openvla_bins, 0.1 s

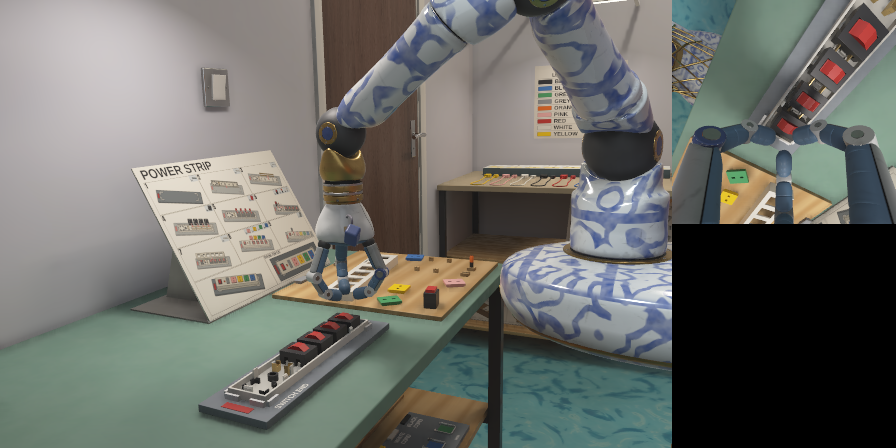R 17 113 913, 4 98 18, -92 -4 40, 22, tips 0 -19 132, 17 9 133, -17 10 133. Base. Camera 348, -4 -98 -19

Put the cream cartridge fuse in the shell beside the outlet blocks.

128 128 128 128 128 128 39 128 128 128 128 128 128 128 128 128 128 128 128
